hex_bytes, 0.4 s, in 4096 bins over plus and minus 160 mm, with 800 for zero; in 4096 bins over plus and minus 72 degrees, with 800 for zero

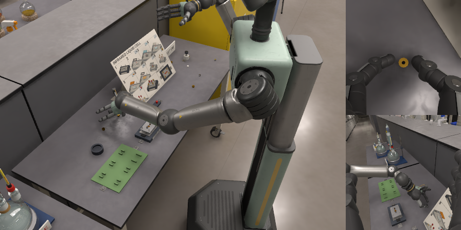R -9 651 1375, -72 7 -69, -69 5 72, 126, tips 0 -75 145, 23 74 147, 0 74 147, -23 74 147. L -287 1110 1242, -28 80 53, 90 3 44, 22, tips 0 20 145, 23 -102 129, 0 -19 147, -23 -102 129. Base. Camera 1146, 0 67 74, 100 0 0

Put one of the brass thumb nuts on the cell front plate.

8008008008008008000008008008008008008008008008008008008007777FA89B800800800D41800800800800800800800800800800800800800800800
